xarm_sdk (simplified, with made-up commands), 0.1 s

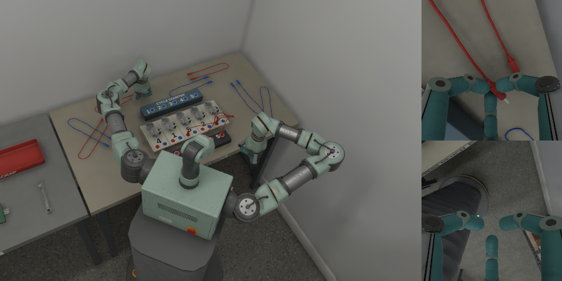R 383 -169 186, 0 0 -100, -13 -99 0, 24, tips 0 -20 132, 17 10 132, -17 10 132. L 608 485 35, 12 14 -98, 64 75 19, 9, tips 0 15 132, 9 -6 131, -9 -7 131. Base. Camera -560 -156 1540, 57 11 -81, 34 -93 11
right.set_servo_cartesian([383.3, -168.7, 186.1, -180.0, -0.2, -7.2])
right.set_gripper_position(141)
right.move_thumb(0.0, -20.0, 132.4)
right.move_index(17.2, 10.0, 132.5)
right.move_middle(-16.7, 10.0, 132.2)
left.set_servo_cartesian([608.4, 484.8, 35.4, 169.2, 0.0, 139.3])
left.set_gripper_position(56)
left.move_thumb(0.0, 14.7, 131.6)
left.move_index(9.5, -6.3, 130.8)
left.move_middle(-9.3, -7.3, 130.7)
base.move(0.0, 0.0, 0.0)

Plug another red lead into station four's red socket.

right.set_servo_cartesian([383.2, -168.7, 186.0, -180.0, -0.3, -7.2])
right.set_gripper_position(143)
right.move_thumb(0.0, -20.5, 132.7)
right.move_index(17.8, 10.1, 132.4)
right.move_middle(-16.9, 10.3, 132.3)
left.set_servo_cartesian([604.9, 482.3, 58.9, 169.0, -0.3, 139.1])
left.set_gripper_position(0)
left.move_thumb(0.0, 9.7, 128.6)
left.move_index(7.5, -1.4, 127.8)
left.move_middle(-9.3, -0.3, 128.7)
base.move(0.0, 0.1, 0.0)
